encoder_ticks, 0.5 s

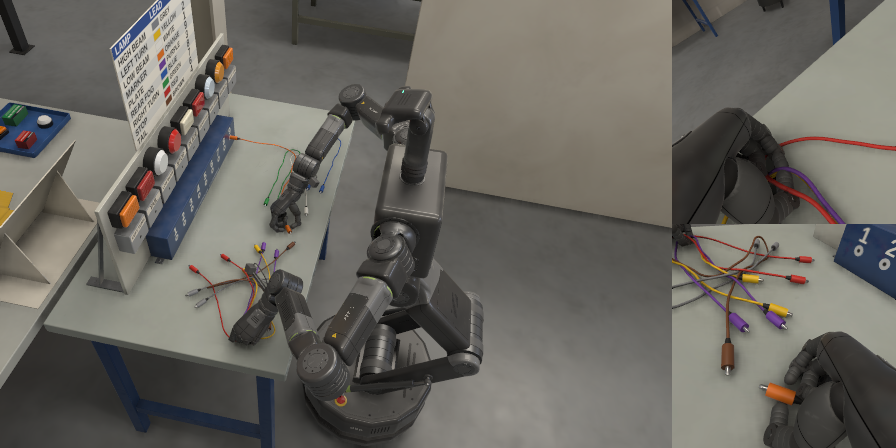R joints 83 53 -106 122 -115 29 -131, 359 -59 -4, -27 36 -89, 80 60 0, 11, tips 18 28 106, 17 66 108, 6 43 74, -10 40 66, -21 39 59. L joints 65 74 -89 134 -152 91 -41, 386 345 -6, 29 -12 -95, -40 -92 0, 0, tips 19 -38 104, 20 -50 105, 6 -45 62, -10 -43 56, -22 -42 51. Torso joints 280. Base. Camera 71 1073 1299, 8 -68 -73, -98 -20 8
2987,2651,847,3436,739,2379,559,11,18,28,106,17,66,108,6,43,74,-10,40,66,-21,39,59,2790,2884,1040,3568,317,3083,1582,0,19,-38,104,20,-50,105,6,-45,62,-10,-43,56,-22,-42,51,280,0,0,2048

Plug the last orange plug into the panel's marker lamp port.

2988,2650,845,3436,738,2379,560,4,18,33,106,18,60,108,6,43,74,-10,40,66,-21,39,59,2788,2886,1038,3566,316,3078,1580,0,21,-60,91,24,-31,91,6,-45,63,-10,-43,56,-22,-42,51,279,0,0,2048
